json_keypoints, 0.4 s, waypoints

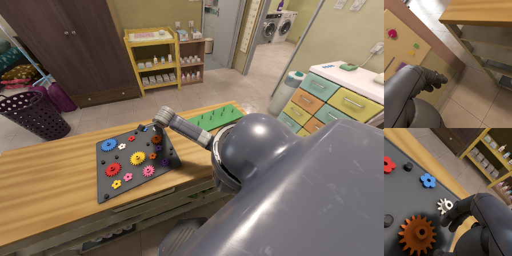R 528 -303 856, 0 0 -100, 95 -32 0, 34, tips 15 22 125, 24 71 125, 6 72 125, -10 40 66, -21 39 59. L 331 410 875, 0 0 -100, -87 -50 0, 96, tips 15 12 123, 21 -106 124, 4 -106 125, -13 -107 122, -28 -104 102. Base. Head -50 48. Camera 84 -60 1418, 43 -51 -74, -76 -65 0
{"right": {"points": [528.3, -303.3, 975.7, 502.8, -294.2, 855.7, 554.0, -311.8, 855.7], "thumb": [15.1, 22.3, 124.5], "index": [23.6, 71.4, 125.4], "middle": [6.0, 71.6, 125.5], "ring": [-9.8, 40.0, 66.0], "little": [-20.9, 39.3, 59.4]}, "left": {"points": [331.7, 409.7, 995.2, 281.2, 381.1, 875.2, 381.5, 439.3, 875.2], "thumb": [15.1, 12.0, 123.1], "index": [21.1, -105.7, 124.2], "middle": [4.0, -106.2, 125.3], "ring": [-12.5, -106.9, 121.5], "little": [-28.1, -104.4, 102.2]}, "base": [0.0, 0.0, 0.000], "head": [-0.865, 0.835]}

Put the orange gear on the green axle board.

{"right": {"points": [531.6, -288.2, 983.5, 506.0, -279.1, 863.6, 557.4, -296.7, 863.5], "thumb": [15.2, 22.1, 124.5], "index": [23.6, 70.9, 125.6], "ring": [-9.7, 40.1, 66.5], "little": [-21.5, 38.8, 58.9]}, "left": {"points": [331.9, 409.8, 995.1, 281.4, 381.1, 875.1, 381.7, 439.3, 875.0]}, "base": [0.0, 0.1, 0.000]}
